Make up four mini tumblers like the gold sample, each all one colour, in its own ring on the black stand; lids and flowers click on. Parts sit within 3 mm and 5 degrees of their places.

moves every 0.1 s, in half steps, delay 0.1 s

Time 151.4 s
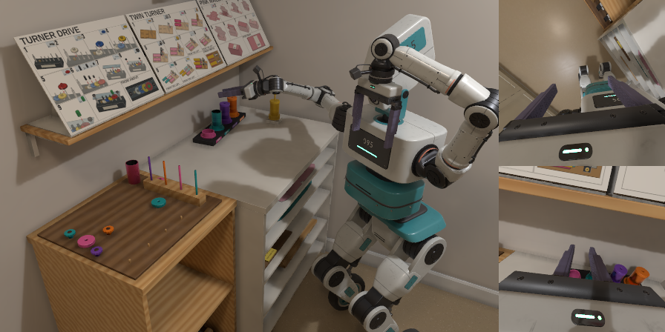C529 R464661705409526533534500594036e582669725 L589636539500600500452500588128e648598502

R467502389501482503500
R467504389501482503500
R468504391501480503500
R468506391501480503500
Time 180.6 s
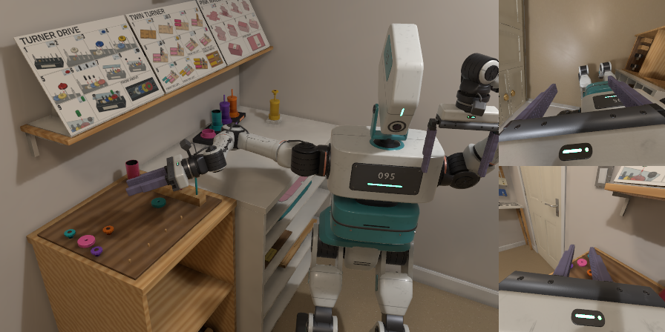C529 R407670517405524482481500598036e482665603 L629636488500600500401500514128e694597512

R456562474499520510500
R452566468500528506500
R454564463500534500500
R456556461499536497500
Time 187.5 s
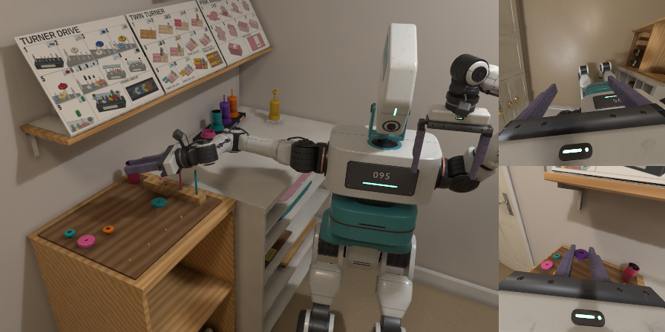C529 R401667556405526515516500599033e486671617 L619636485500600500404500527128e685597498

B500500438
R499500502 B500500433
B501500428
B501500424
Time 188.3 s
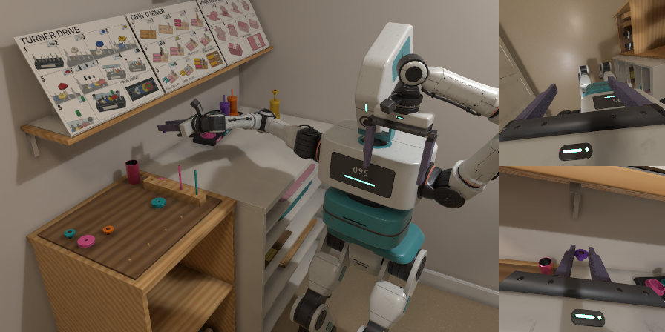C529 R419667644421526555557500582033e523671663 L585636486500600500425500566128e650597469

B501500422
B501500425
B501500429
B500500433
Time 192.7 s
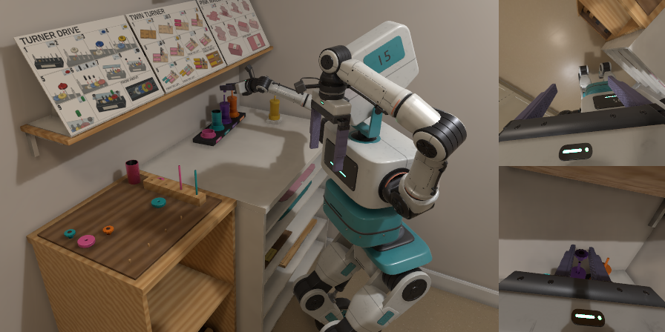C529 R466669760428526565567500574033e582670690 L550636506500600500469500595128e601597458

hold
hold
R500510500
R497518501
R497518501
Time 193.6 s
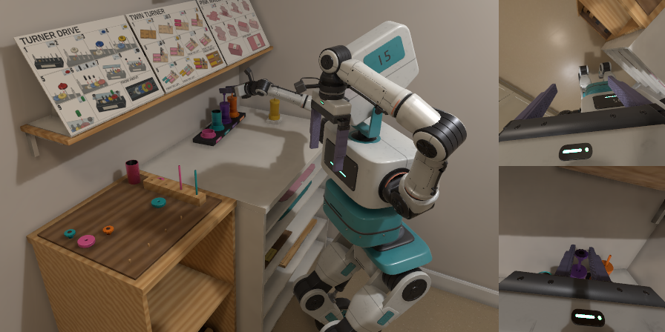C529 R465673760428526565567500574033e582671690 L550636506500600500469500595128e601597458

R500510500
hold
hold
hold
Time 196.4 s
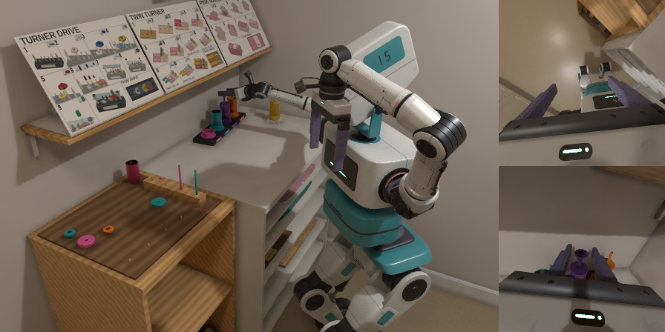C529 R465676760428526565567500574050e583672689 L550636506500600500469500595128e601597459

R515448476500498500500
R511446462499496497500e511494500
R499454438497494497500e504500499
R485464416496492494500e497492501
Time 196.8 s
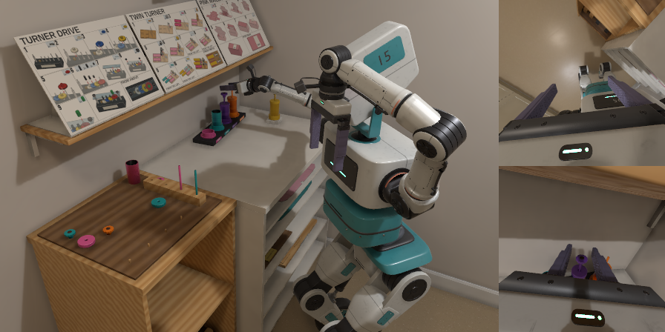C529 R468665753427527563566500575050e585670689 L550636506500600500469500595128e601597459

R473478403496488494500e489490502
R463490400496488494500e478496503
R459498399496488494500
R457504398496488494500
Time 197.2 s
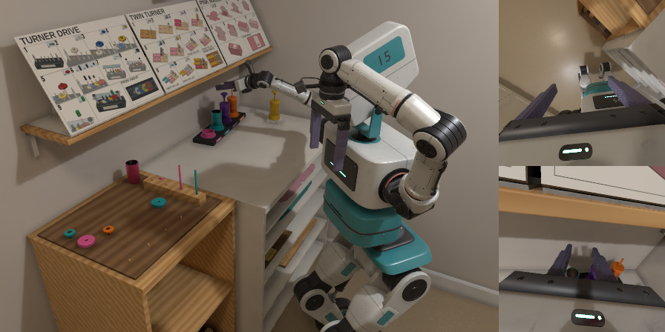C529 R462661731424532556559500581050e581669690 L550636506500600500469500595128e601597458

R457506400496488494500
R454508401496488494518
R452510401496488494500e449494501
R452510402497488497500
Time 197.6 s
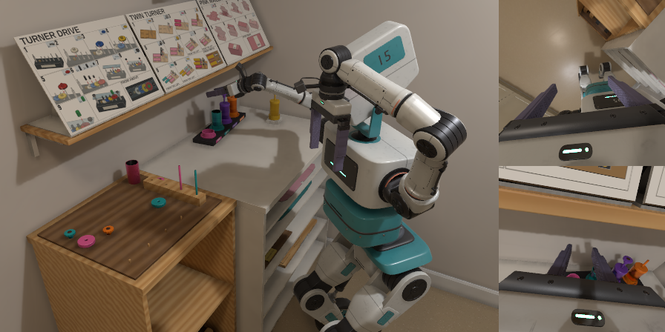C529 R452662709421537548552500586051e572666690 L550636506500600500469500595128e601597459

R452512402499490497500
R452514402499490497500
R452516402499490497500
R451516404499490497500
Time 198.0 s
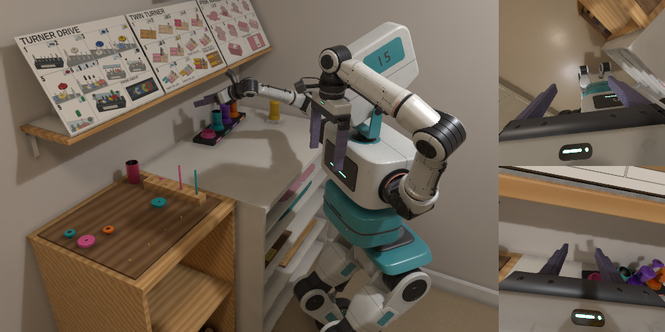C529 R443665690418539542546500589068e562664689 L550636506500600500469500595128e601597459

R449518404498490499500
R448518406498490499500
R448520406501490498500
R448520407500490500500
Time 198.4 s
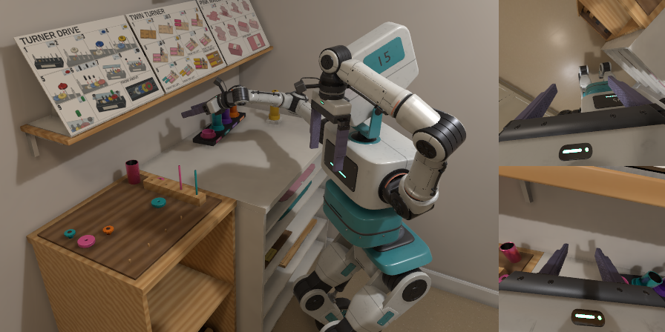C529 R430669666416541535538500592068e543662684 L550636506500600500469500595128e601597459

R447522409498490499500e434492464
R445522409500490500500e434488460
R445520409500492500500
R445522409500492500500
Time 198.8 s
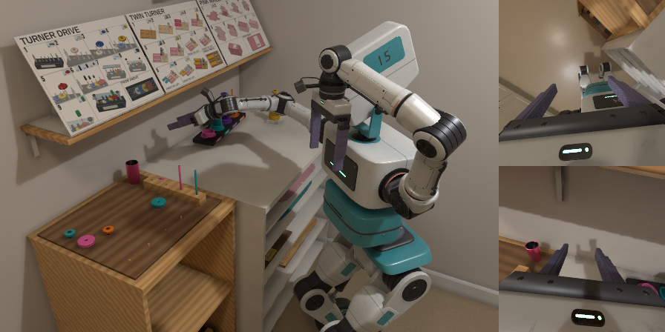C529 R420673648414541530532500595068e532660678 L550636506500600500469500595128e601597459

R445526411500492500500
R441528414498492499500
R438530417499492497500
R436534422499490496500
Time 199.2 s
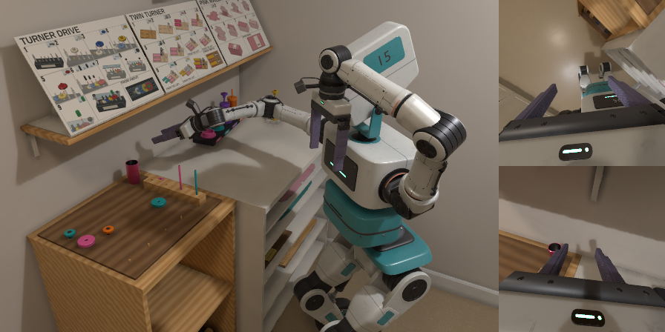C529 R407679628413542525527500596068e517661665 L550636506500600500469500595128e601597459

R435538437499492496500
R440540453498494495500
R454536473498494495500
R470530489
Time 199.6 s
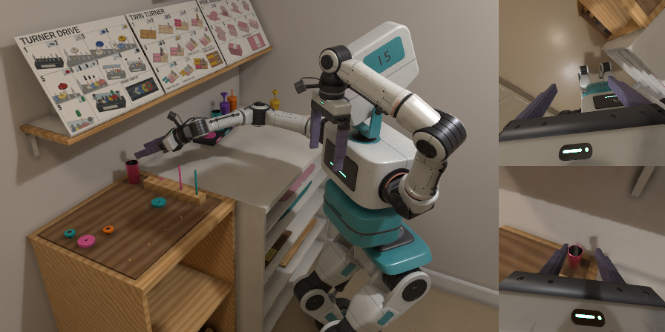C529 R393687613413546520522500597068e506662651 L550636506500600500469500595128e601597459

R482520498
R492512499500500500500
R498506499
hold
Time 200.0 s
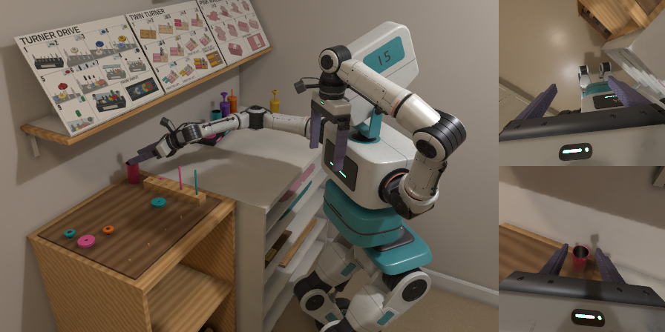C529 R388692611414547518521500598068e504664647 L550636506500600500469500595128e601597459

hold
R490512503
R481526506
R479538505
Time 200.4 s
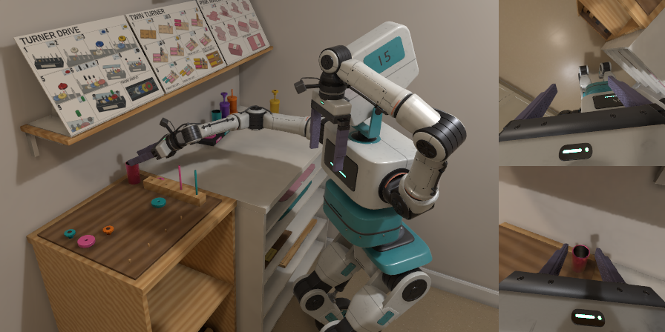C529 R387693612414547518521500598068e504665647 L550636506500600500469500595128e601597459

R482538504
R489532502
R493520502
R497510501
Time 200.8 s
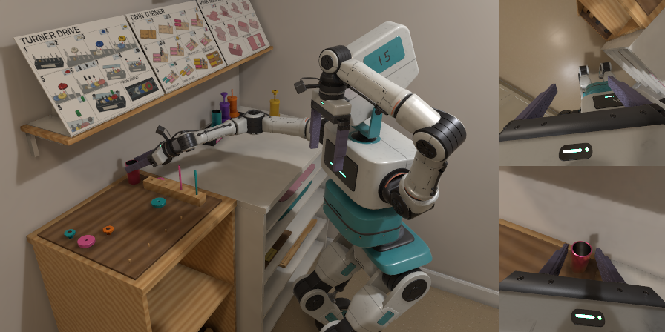C529 R383702613414547518521500598068e503668644 L550636506500600500469500595128e601597459

hold
hold
R500500500500500500470
hold
hold
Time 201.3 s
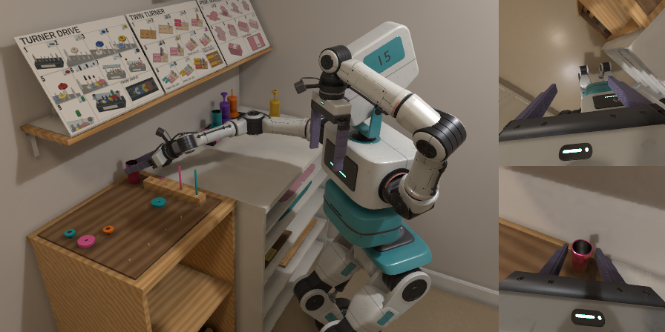C529 R383702613414547518521500598068e503668644 L550636506500600500469500595128e601597459

hold
hold
hold
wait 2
R500480500
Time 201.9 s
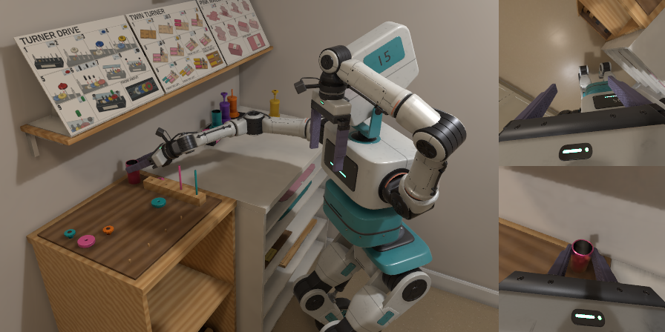C529 R383702613414547518521500598049e503668644 L550636506500600500469500595128e601597459

R504458499e501478504
R521438501501502504500e508470520
R538426505502504507500
R557428518503506510500
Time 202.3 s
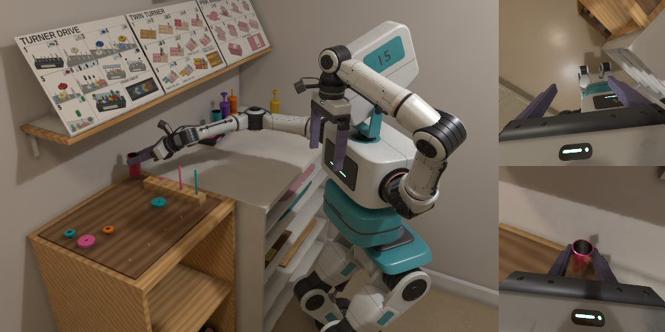C529 R388690613413544520522500598049e505663648 L550636506500600500469500595128e601597458

R571434533503508510500
R574448554502510507500
R570460571499512502500
R566470583500512500500
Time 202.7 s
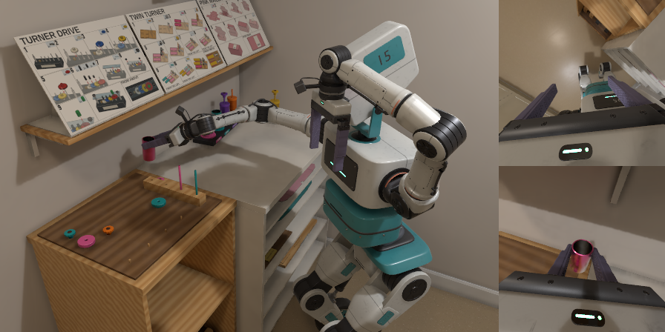C529 R402679622412540525528500596049e511661658 L550636506500600500469500595128e601597458

R562480590501512498500
R559486593499512497500
R558490595497514497500
R555496596498514495500
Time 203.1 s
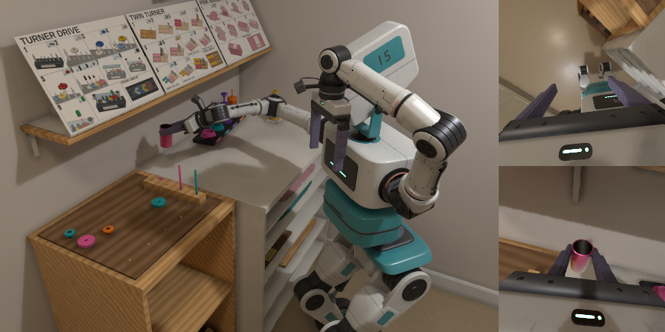C529 R417675645415541534537501593049e526661674 L550636506500600500469500595128e601597458

R552500599499512496500
R552504599499510496500
R553510597499510496500
R549514596499510497500
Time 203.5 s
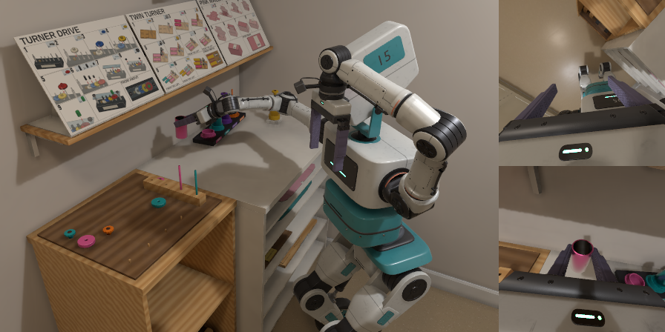C529 R428676667420544540545500589049e541661683 L550636506500600500469500595128e601597458

R547516595498510499500
R546518597498508499500
R546522597501508498500e574512520 Le499500502
R545526596501506498500
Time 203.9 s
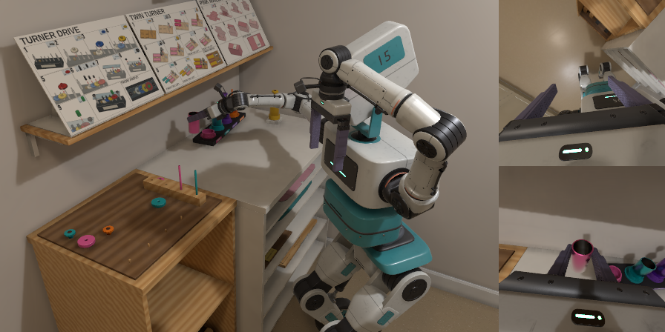C529 R439680688423545545550500586049e558663689 L550636506500600500469500595128e601597458

R541526593500506500500
R536526589501506498500
R532524579499504497500
R523518561499504497500
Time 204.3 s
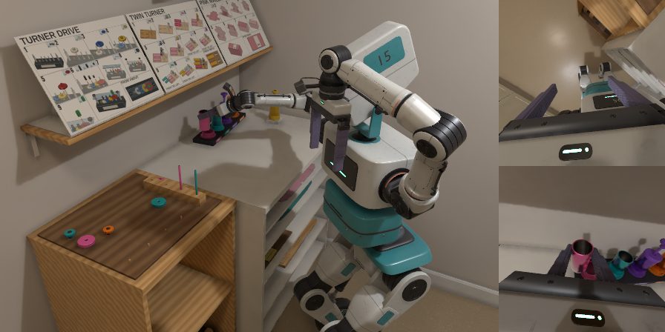C529 R447686708425547547554500584049e570664690 L550636506500600500469500595128e601597459

R514512543
R508508526e509508499
R505504515500502500500
R502500505
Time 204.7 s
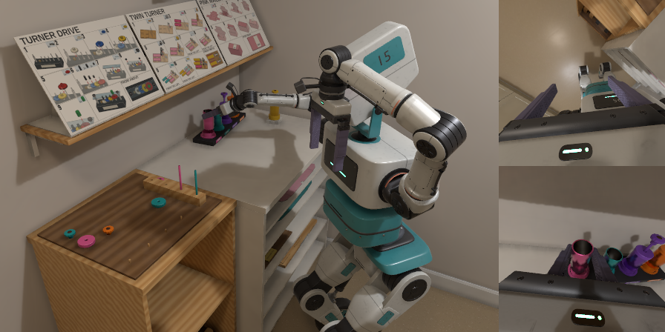C529 R449688714426547548555500584049e573665690 L550636506500600500469500595128e601597459

hold
R500500500
hold
R500502500
R494512504
R489524507
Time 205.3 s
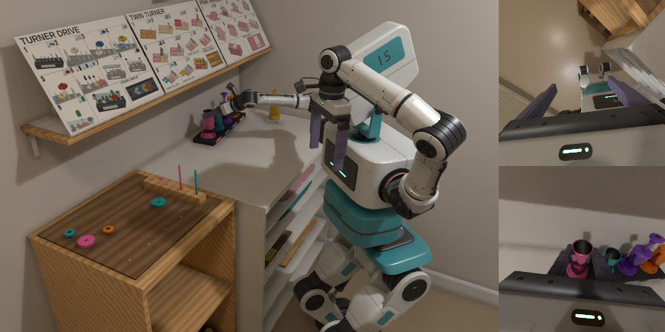C529 R449689715426547549555500583049e573664690 L550636506500600500469500595128e601597459

R490530505
R497530503
R500528500
R503526499
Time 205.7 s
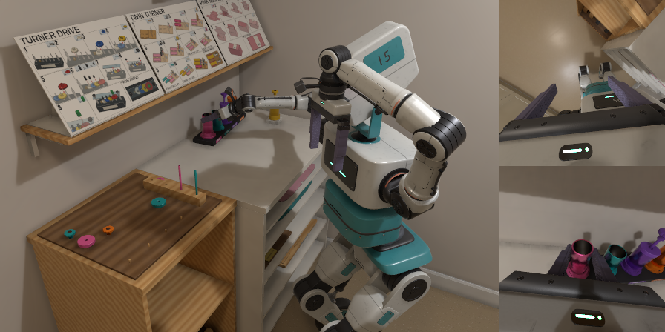C529 R447694716426546549555500584049e572664690 L550636506500600500469500595128e601597459

R502528501
hold
hold
hold
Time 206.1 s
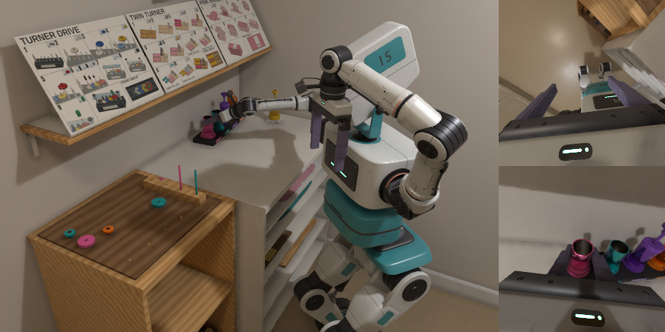C529 R447698716426547549555500584049e572664690 L550636506500600500469500595128e601597459

R500500500500500500520
hold
hold
hold
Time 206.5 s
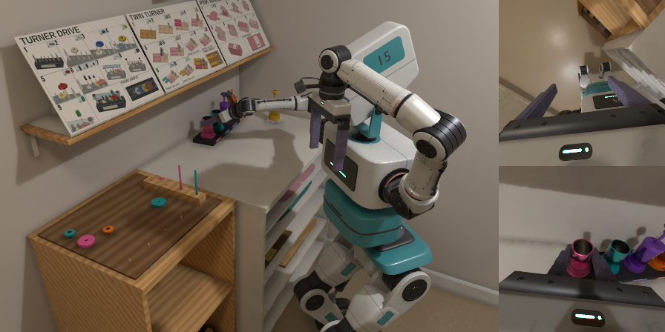C529 R447698716427548548555500584058e572664690 L550636506500600500469500595128e601597459

hold
hold
R509484493
R521468484
R531456477
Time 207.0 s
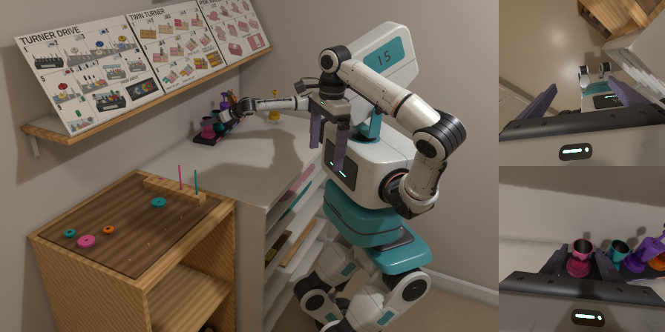C529 R449696715426547548555500584068e574664690 L550636506500600500469500595128e601597459

R531452466500498500500e528508499
R518458449
R501470430499498502500
R483482411500496500500
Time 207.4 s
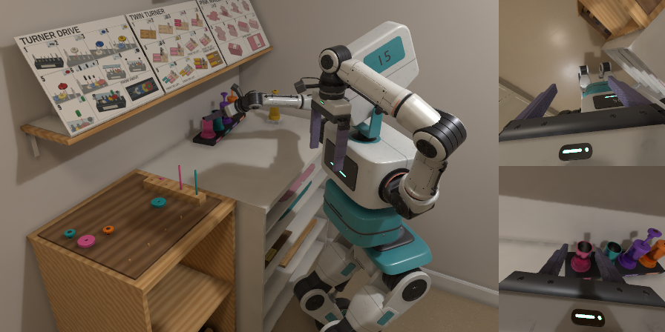C529 R454686705426547548554500584068e576664690 L550636506500600500469500595128e601597459

R469492400501496498500
R462500398499496497500
R459502399497494497500
R459504401497494497500
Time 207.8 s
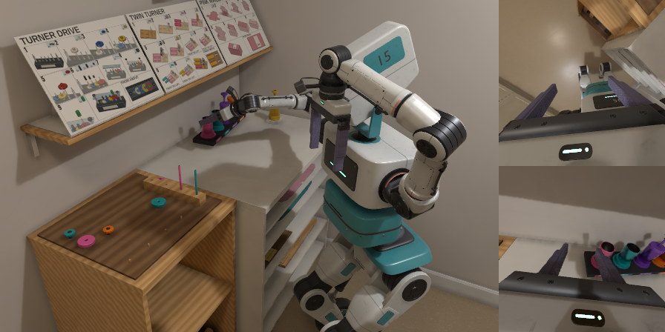C529 R447685683425548545551500586068e561663689 L550636506500600500469500595128e601597459

R456506402498494495500
R456504402498496495500
R457502400496496494500
R457502400496494492500
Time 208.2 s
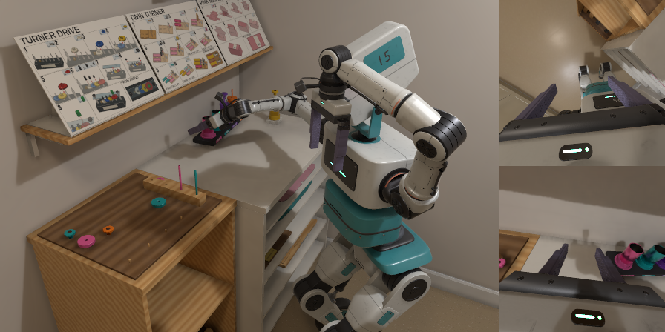C529 R438686661425552541548500588068e540662683 L550636506500600500469500595128e601597459

R456502402496496492500e416490449
R458502403496496494500e420484444
R459500401496496494500
R459502401496498494500
